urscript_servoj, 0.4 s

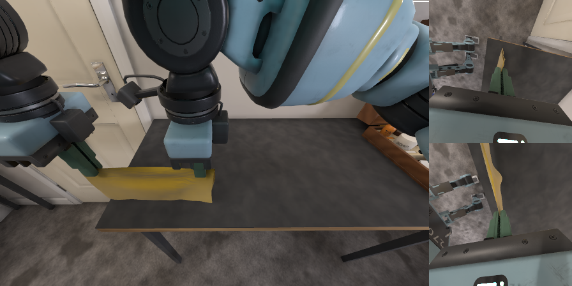R joints 141 9 -78 103 110 -101 8, 386 26 149, 1 -1 -100, 100 -1 1, 2. L joints 151 55 -88 125 -63 100 -18, 388 227 149, 0 -1 -100, 100 0 0, 2. Torso joints 306. Base. Head 0 43. Camera 227 0 362, 73 0 -68, 0 -100 0
servoj([2.4548, 0.1542, -1.3612, 1.7966, 1.9160, -1.7547, 0.1390]) # right
rq_move(249) # right
servoj([2.6300, 0.9532, -1.5446, 2.1732, -1.1022, 1.7428, -0.3077]) # left
rq_move(249) # left
set_torso([0.306])
set_base([0.000, 0.000, 0.0000])
set_head([-0.0009, 0.7519])

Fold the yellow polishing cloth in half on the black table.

servoj([2.4577, 0.1519, -1.3574, 1.7999, 1.9227, -1.7574, 0.1459]) # right
rq_move(250) # right
servoj([2.6338, 0.9551, -1.5407, 2.1798, -1.0940, 1.7462, -0.3016]) # left
rq_move(251) # left
set_head([-0.0012, 0.7507])
